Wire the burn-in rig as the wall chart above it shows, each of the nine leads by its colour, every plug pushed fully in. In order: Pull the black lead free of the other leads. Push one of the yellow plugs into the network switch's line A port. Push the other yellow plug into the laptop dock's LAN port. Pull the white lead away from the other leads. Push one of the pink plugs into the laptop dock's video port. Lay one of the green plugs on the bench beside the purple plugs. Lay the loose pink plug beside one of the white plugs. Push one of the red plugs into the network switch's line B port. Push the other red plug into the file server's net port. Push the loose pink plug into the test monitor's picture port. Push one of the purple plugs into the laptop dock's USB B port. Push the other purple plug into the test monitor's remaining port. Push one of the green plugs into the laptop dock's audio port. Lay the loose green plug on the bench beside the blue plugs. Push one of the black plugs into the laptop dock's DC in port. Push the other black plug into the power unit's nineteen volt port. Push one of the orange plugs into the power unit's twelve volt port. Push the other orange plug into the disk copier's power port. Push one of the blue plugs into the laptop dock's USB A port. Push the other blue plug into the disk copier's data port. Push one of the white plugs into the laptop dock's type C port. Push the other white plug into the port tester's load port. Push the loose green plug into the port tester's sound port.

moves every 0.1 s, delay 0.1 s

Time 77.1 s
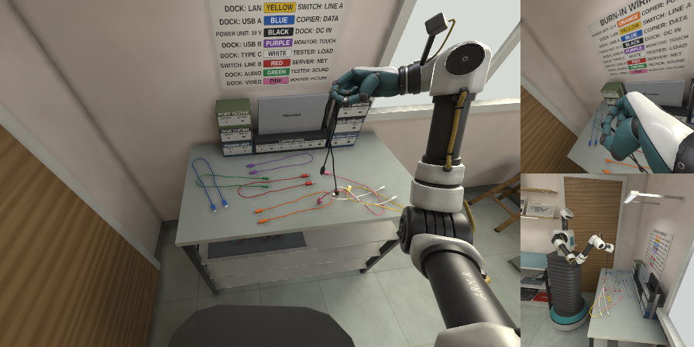C547 R545562364419554478473499596000t518539607i519550608m507545563r490543556l478542551e583594294 E501546

hold
hold
hold
hold
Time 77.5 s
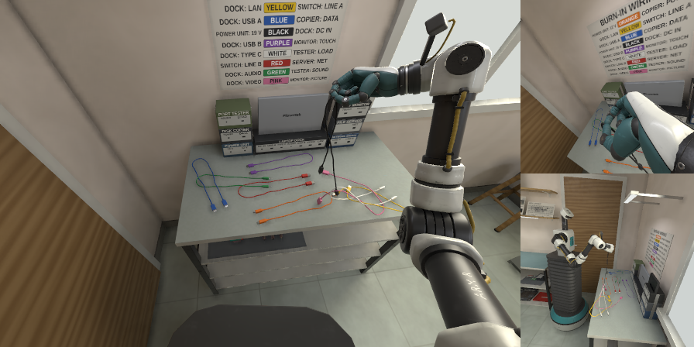C547 R545562364419554478473499596000t518539607i519550608m507545563r490543556l478542551e583594294 E501546

hold
hold
hold
hold
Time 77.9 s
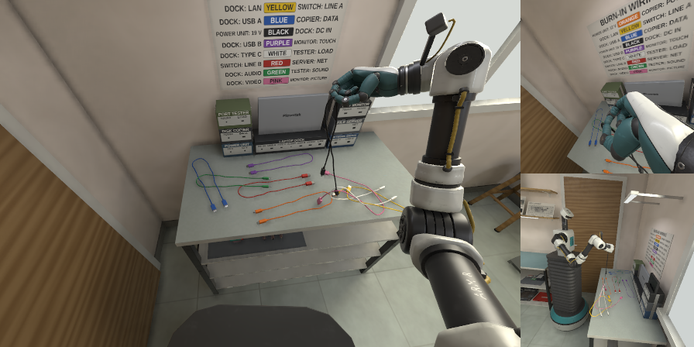C547 R545562364419554478473499596000t518539607i519550608m507545563r490543556l478542551e583594294 E501546

hold
hold
hold
hold
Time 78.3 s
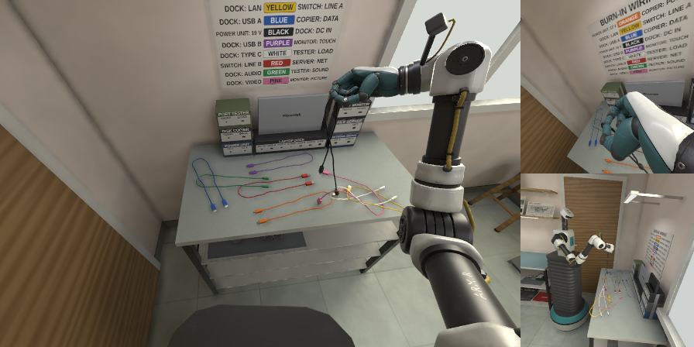C547 R545562364419554478473499596000t518539607i519550608m507545563r490543556l478542551e583594294 E501546

hold
hold
hold
hold
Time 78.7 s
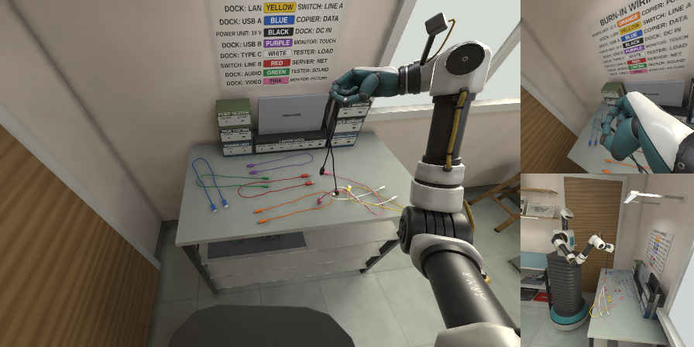C547 R545562364419554478473499596000t518539607i519550608m507545563r490543556l478542551e583594294 E501546

hold
hold
hold
hold
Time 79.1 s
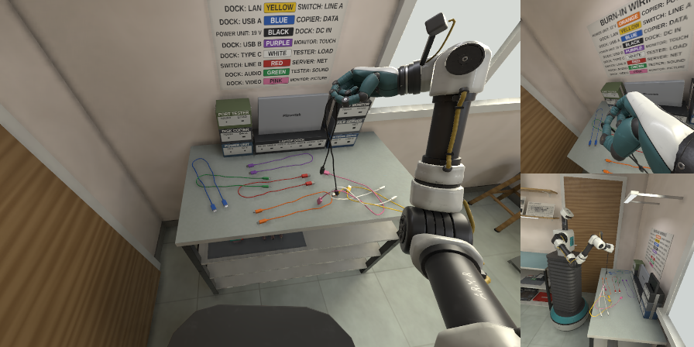C547 R545562364419554478473499596000t518539607i519550608m507545563r490543556l478542551e583594294 E501546

hold
hold
hold
hold
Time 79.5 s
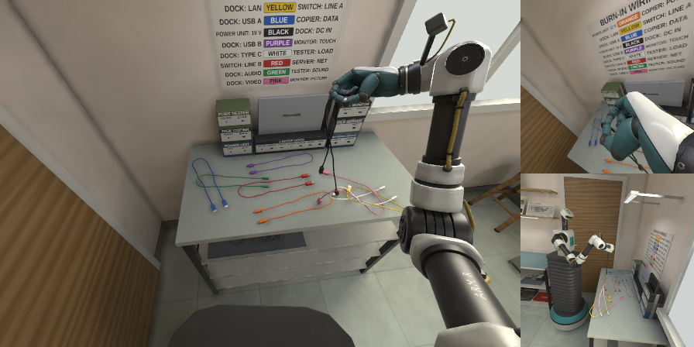C547 R545562364419554478473499596000t518539607i519550608m507545563r490543556l478542551e583594294 E501546

hold
hold
hold
hold
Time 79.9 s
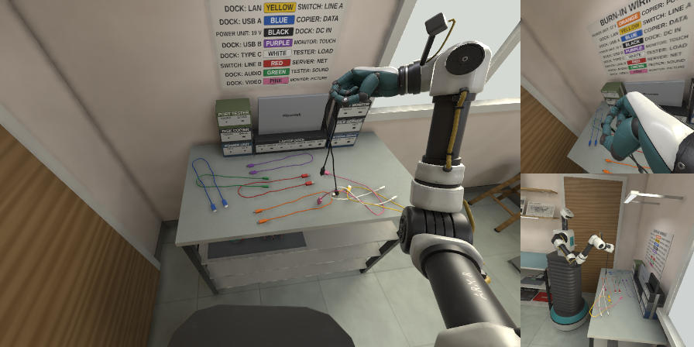C547 R545562364419554478473499596000t518539607i519550608m507545563r490543556l478542551e583594294 E501546

hold
hold
hold
hold
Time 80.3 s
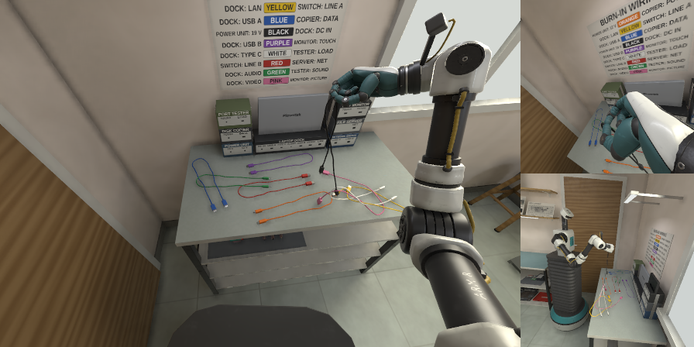C547 R545562364419554478473499596000t518539607i519550608m507545563r490543556l478542551e583594294 E501546

hold
hold
hold
hold
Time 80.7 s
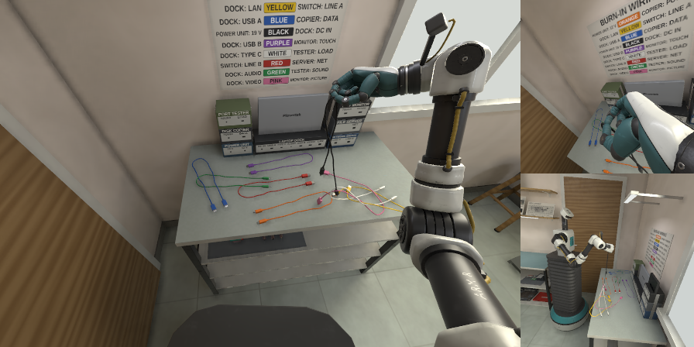C547 R545562364419554478473499596000t518539607i519550608m507545563r490543556l478542551e583594294 E501546

hold
hold
hold
hold
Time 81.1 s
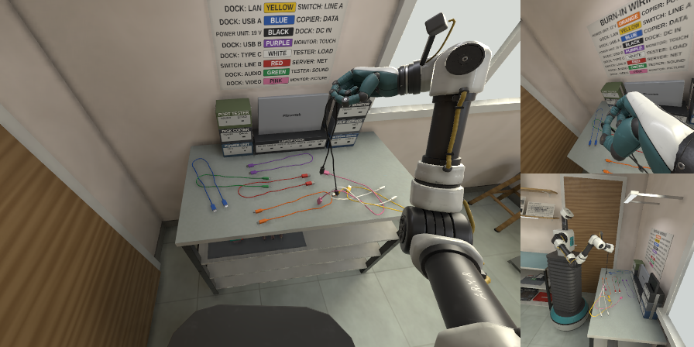C547 R545562364419554478473499596000t518539607i519550608m507545563r490543556l478542551e583594294 E501546

hold
hold
hold
hold
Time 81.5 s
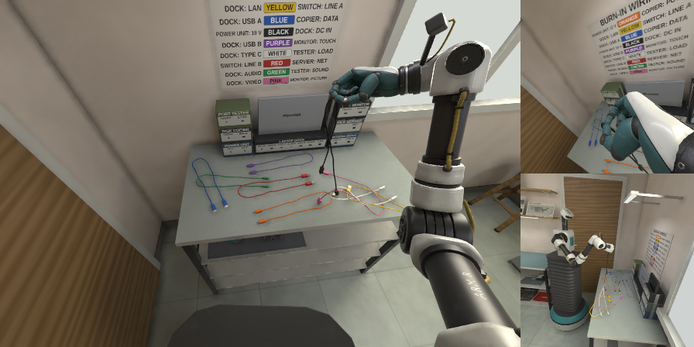C547 R545562364419554478473499596000t518539607i519550608m507545563r490543556l478542551e583594294 E501546

hold
R495503487500497500500
R490508475500493499500
R487513462500490499500
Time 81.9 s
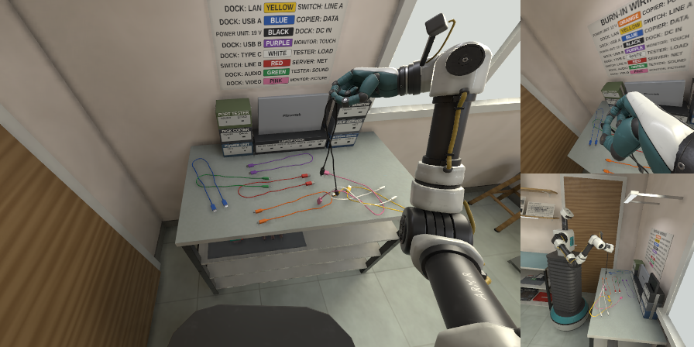C547 R544563362419554477472499596000t518539607i519550608m507545563r490543556l478542551e584595293 E501546

R484516452500487500500
R482520446499485500500
R482520445499485500500
R484517452499486500500
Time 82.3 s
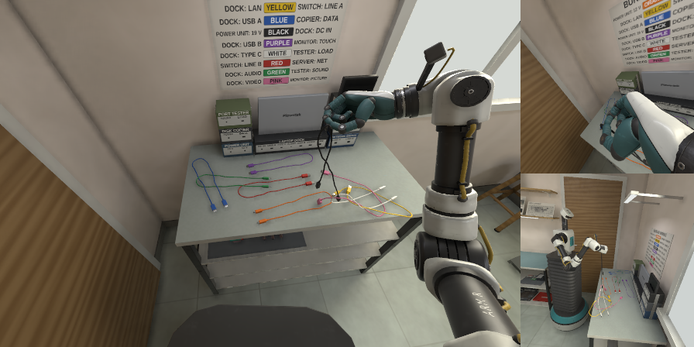C547 R538570343425554463456500590000t518539607i519550608m507545563r490543556l478542551e590602282 E501546

R486514460499488500500
R489511471500491500500
R492507480500494500500
R495502489
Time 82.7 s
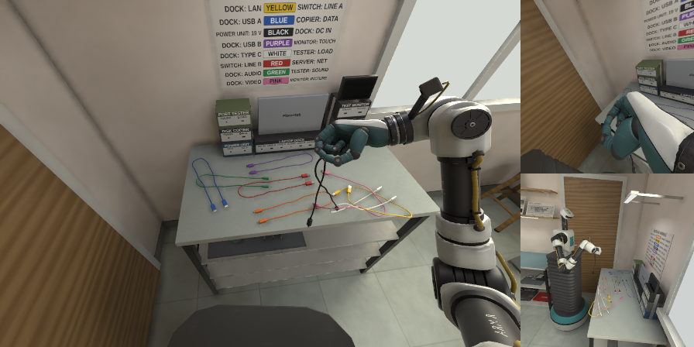C547 R533577326432554451441500581000t518539607i519550608m507545563r490543556l478542551e596606273 E501546

hold
R499499499
hold
hold
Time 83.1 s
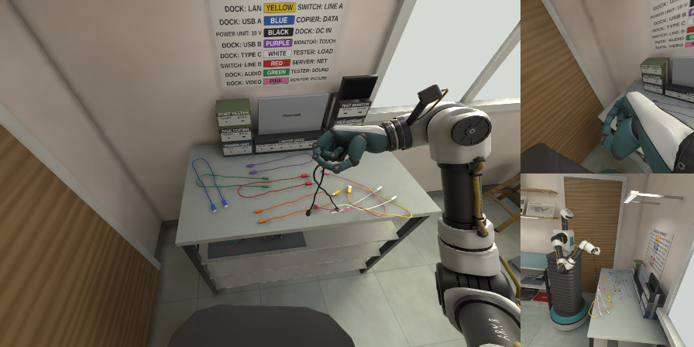C547 R532578323433554449439500579000t518539607i519550608m507545563r490543556l478542551e596607271 E501546

hold
hold
hold
hold
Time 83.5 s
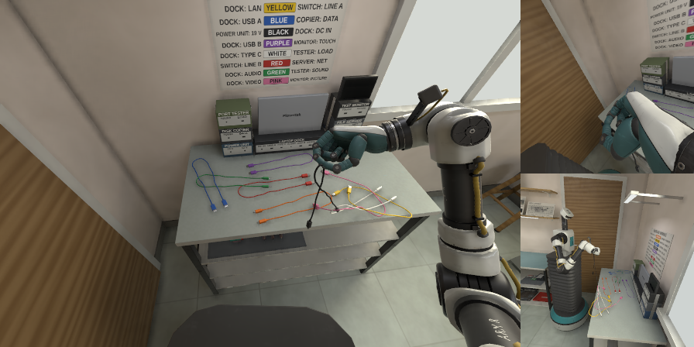C547 R533578323433554449439501580000t518539607i519550608m507545563r490543556l478542551e596607271 E501546

hold
hold
hold
hold
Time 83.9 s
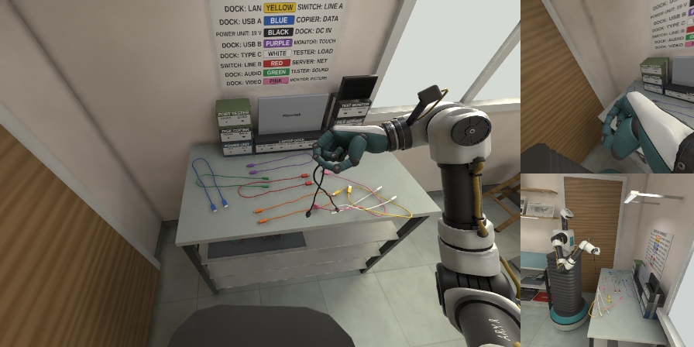C547 R533578324433554449439501580000t518539607i519550608m507545563r490543556l478542551e596607271 E501546

hold
R504496505500502500500
R510493512500504500500
R518489521500506500500
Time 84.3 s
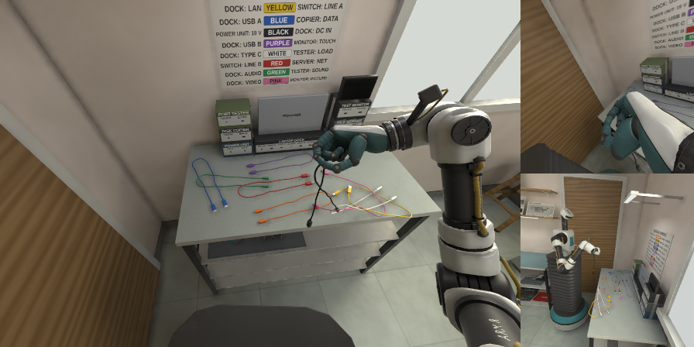C547 R533578324433554449440501580000t518539607i519550608m507545563r490543556l478542551e597606271 E501546

R523487527501508500500
R529485534501511500500
R533484539500512500500
R533485541500513500500
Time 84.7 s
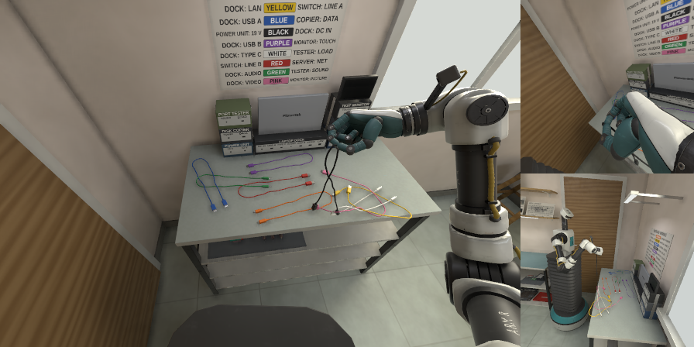C547 R543573336427554458450500587000t518539607i519550608m507545563r490543556l478542551e599601275 E501546

R532486541500513500500
R532488543500512500500
R531490544500512500500
R529493546501511499500
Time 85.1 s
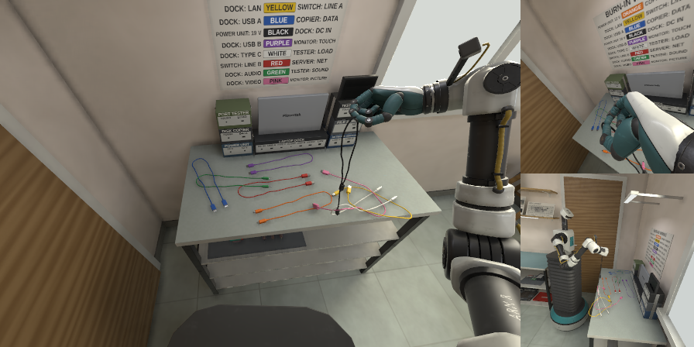C547 R558568355420553471466500594000t518539607i519550608m507545563r490543556l478542551e597593283 E501546

R529495547501511499500
R527497547500511499500
R526499547500511500500
R521500541501509499500
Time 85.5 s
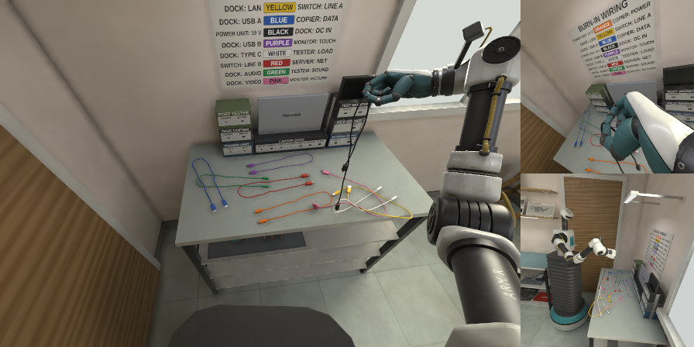C547 R571566376417554484481500598000t518539607i519550608m507545563r490543556l478542551e591583294 E501546

R517500533501508499500
R512499524500506499500
R507499516500504499500
R502499508
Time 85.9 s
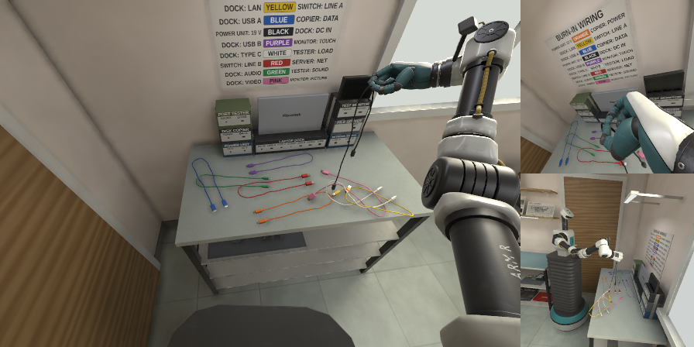C547 R579567391416553493492500600000t518539607i519550608m507545563r490543556l478542551e586567302 E501546

hold
hold
hold
hold
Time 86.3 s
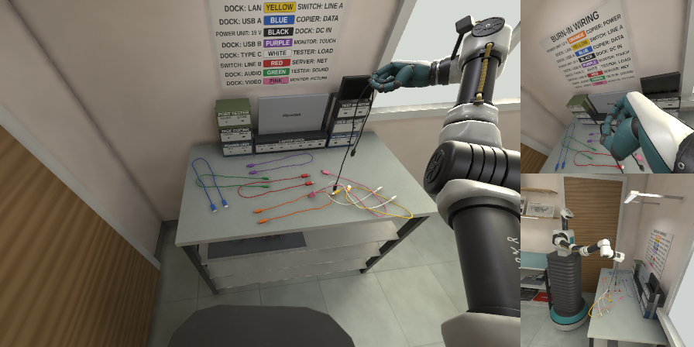C547 R580567393416554494494500600000t518539607i519550608m507545563r490543556l478542551e585562304 E501546

hold
R497498496
hold
hold
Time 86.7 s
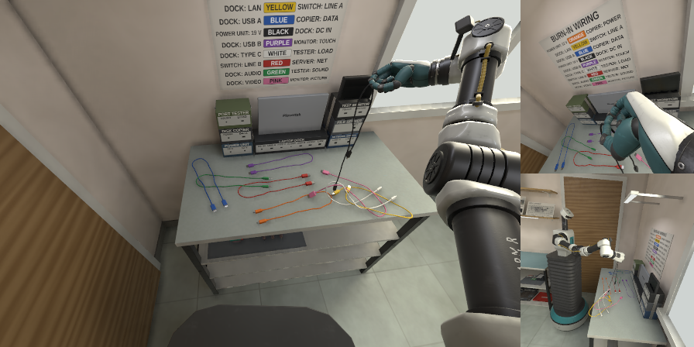C547 R580567393416554495494500600000t518539607i519550608m507545563r490543556l478542551e585563303 E501546

hold
hold
hold
hold
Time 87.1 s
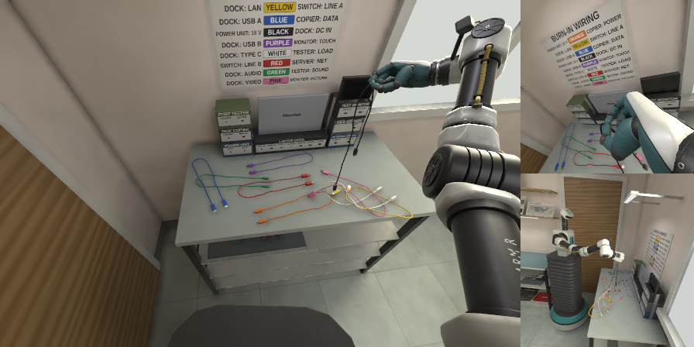C547 R580567393416554495494500600000t518539607i519550608m507545563r490543556l478542551e585564303 E501546

hold
hold
hold
hold
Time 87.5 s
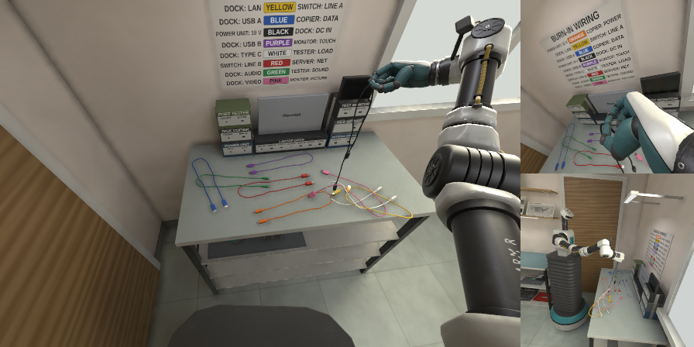C547 R580567393416554495494500600000t518539607i519550608m507545563r490543556l478542551e585564303 E501546

hold
hold
hold
R494502493500499499500
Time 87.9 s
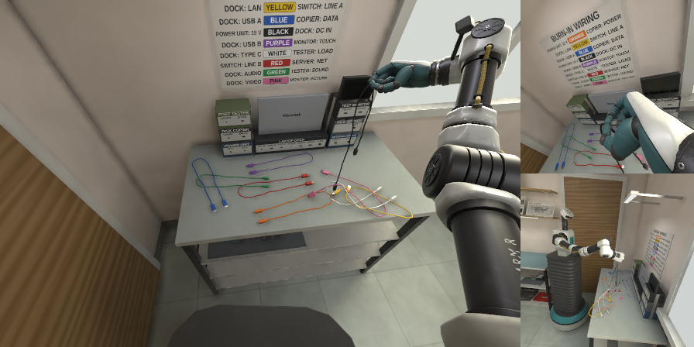C547 R580567393416554495494500600000t518539607i519550608m507545563r490543556l478542551e585564303 E501546

R490507488501498498500
R486513482501497496500
R482517477501495495500
R477522472501493494500
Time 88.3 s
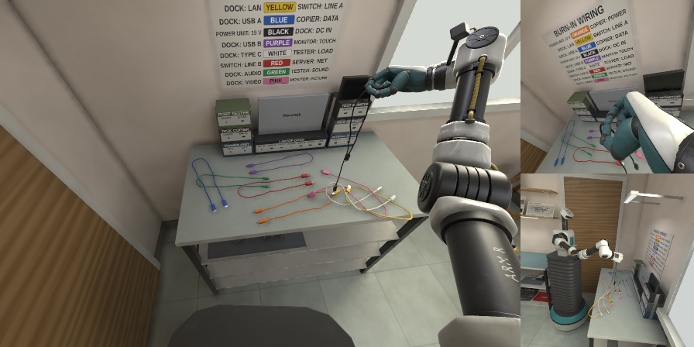C547 R577571389418557493491500600000t518539607i519550608m507545563r490543556l478542551e586574301 E501546

R475526468501492493500
R474529468501492493500
R475530468501492492500
R477531469502491492500
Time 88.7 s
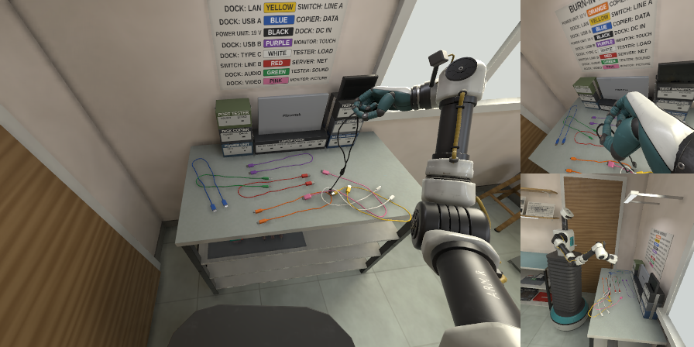C547 R567583377425565486481499598000t518539607i519550608m507545563r490543556l478542551e587591292 E501546

R478531470503490491500
R478532471503490491500
R479532472503491490500
R482529475503492491500
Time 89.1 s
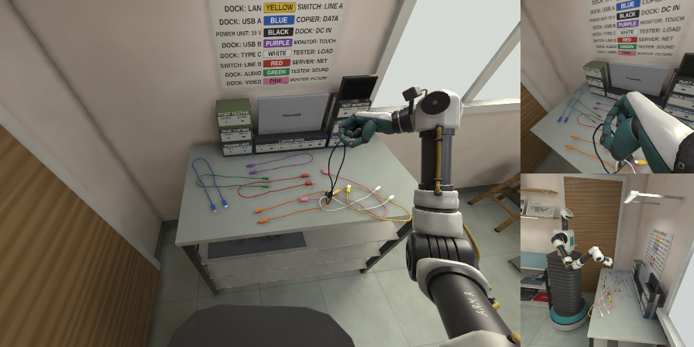C547 R559597364437575480469499595000t518539607i519550608m507545563r490543556l478542551e586604284 E501546

R485524479502493493500
R489517485501495495500
R493511490501496497500
R496505494
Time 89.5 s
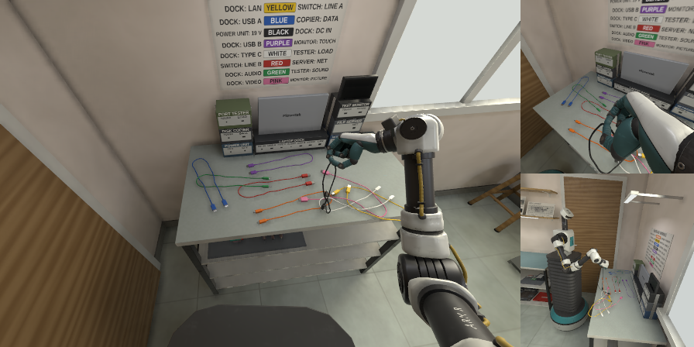C547 R553608356447582477460500591000t518539607i519550608m507545563r490543556l478542551e583612277 E501546

R498500497500499499500
hold
hold
hold
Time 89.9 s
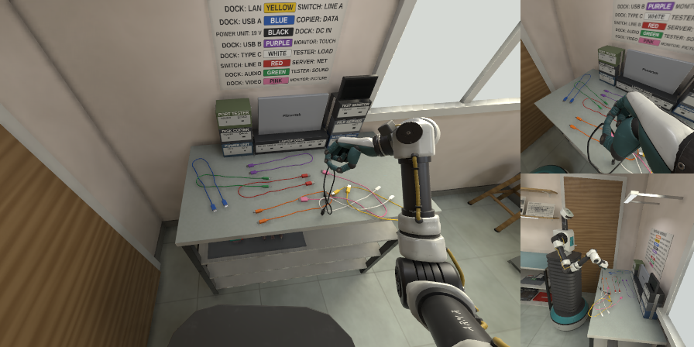C547 R552610354449582476457500591000t518539607i519550608m507545563r490543556l478542551e583613276 E501546

hold
R499498500
R500498501
hold
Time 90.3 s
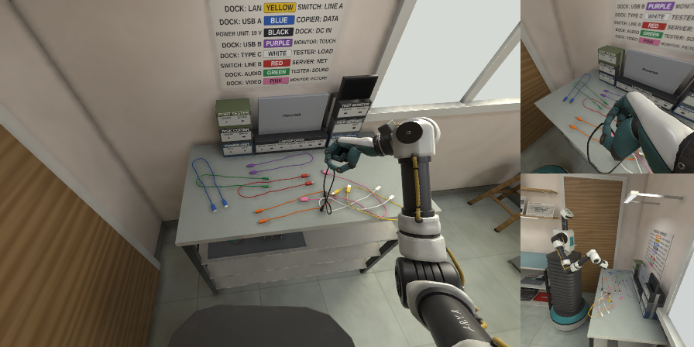C547 R552610354449582476457500591000t518539607i519550608m507545563r490543556l478542551e583613277 E501546

hold
hold
hold
hold
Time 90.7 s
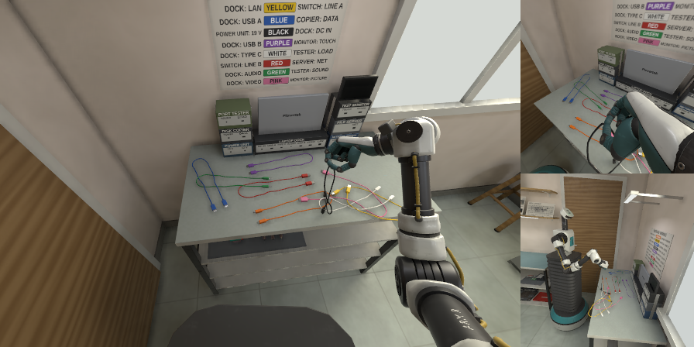C547 R553610355449582476457500591000t518539607i519550608m507545563r490543556l478542551e583613277 E501546

B500502506
B500506521
B500510539
B499514554
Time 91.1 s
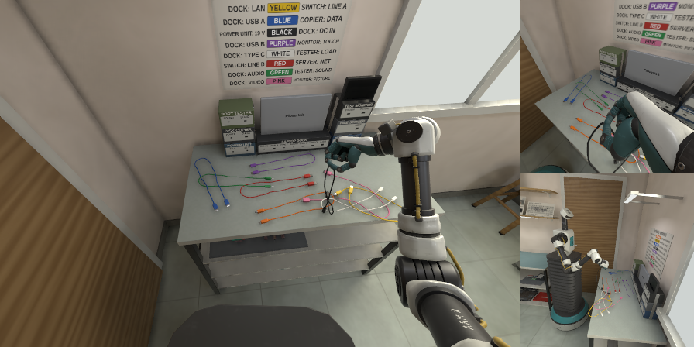C547 R552610355449582476458500591000t518539607i519550608m507545563r490543556l478542551e581613277 E501546

B499517562
B499518564
B499516559
B499513547
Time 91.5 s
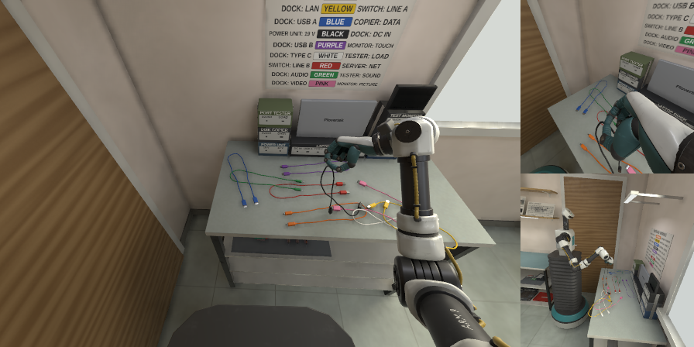C547 R552610354449582476457500591000t518539607i519550608m507545563r490543556l478542551e582613277 E501546

B500508531
hold
hold
hold
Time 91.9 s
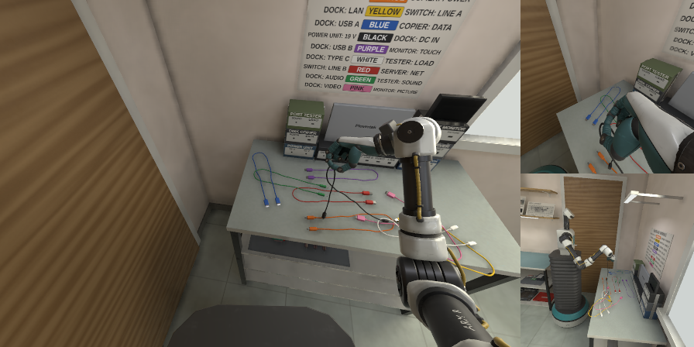C547 R554610354449583476457500590000t518539607i519550608m507545563r490543556l478542551e584613277 E501546

hold
hold
hold
hold
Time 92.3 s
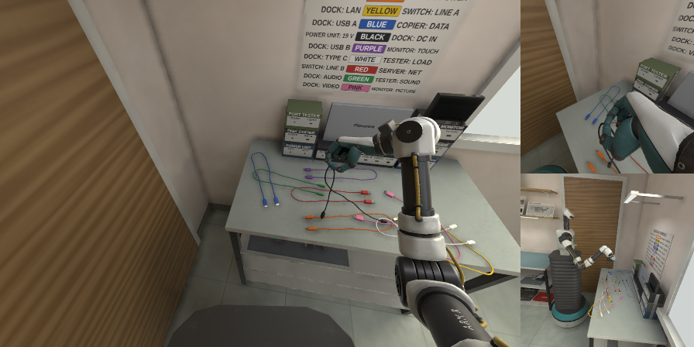C547 R553610355449582476458500591000t518539607i519550608m507545563r490543556l478542551e582613277 E501546

hold
hold
hold
R499497499
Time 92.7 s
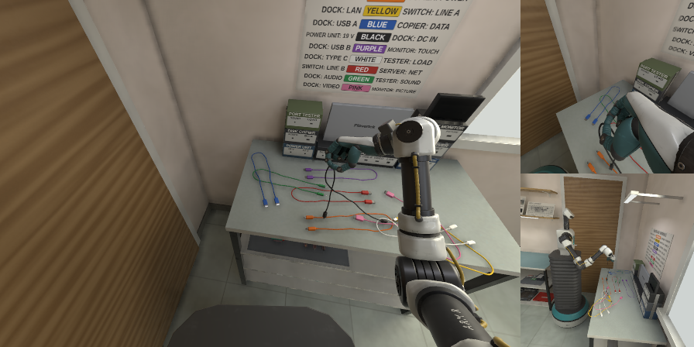C547 R553610355449582476457500591000t518539607i519550608m507545563r490543556l478542551e583613277 E501546

R502493497500501501500
R508488495499502502500
R515482493499503503500
R520477491499504504500
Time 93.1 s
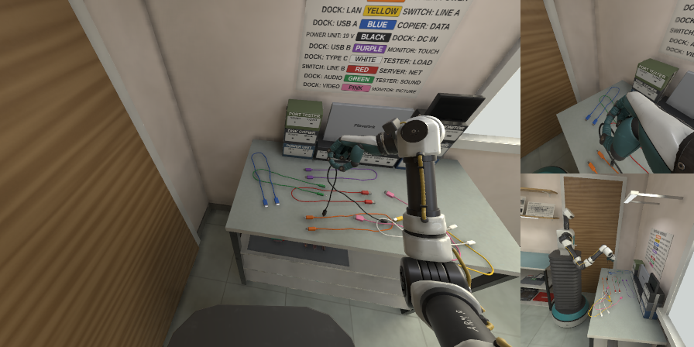C547 R555608354447582476459500591000t518539607i519550608m507545563r490543556l478542551e586612276 E501546

R526472489498505506500
R530470487497505507500
R533471487497505507500
R535473486498506506500
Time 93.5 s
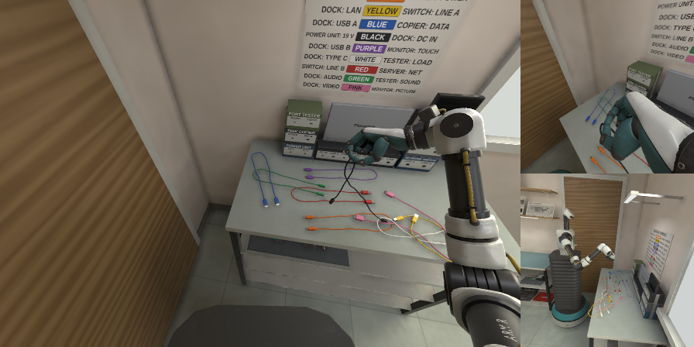C547 R565597350440577478465500594000t518539607i519550608m507545563r490543556l478542551e601603270 E501546

R537477486498506506500
R539481486498506506500
R541485486498506506500
R542488486499506506500
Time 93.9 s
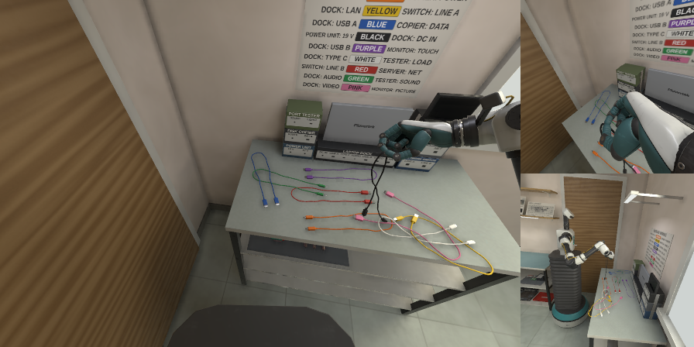C547 R581588345431570481473500596000t518539607i519550608m507545563r490543556l478542551e616589258 E501546

R542489486499506506500
R542489486499506506500
R541485486499506506500
R538480487499507506500
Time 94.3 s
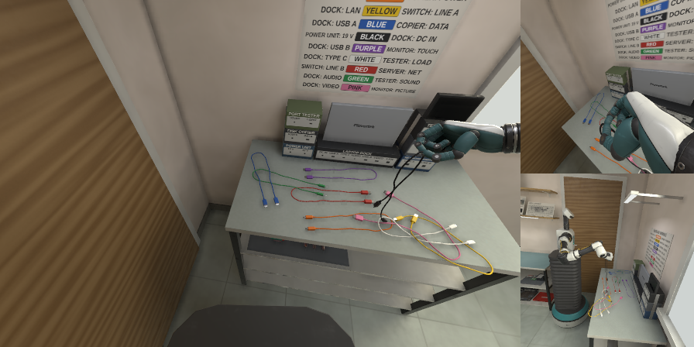C547 R599583339424563486482500598000t518539607i519550608m507545563r490543556l478542551e625573246 E501546

R529471490499508505500
R521464493499508504500
R510464496500506504500
R504468498500505503500
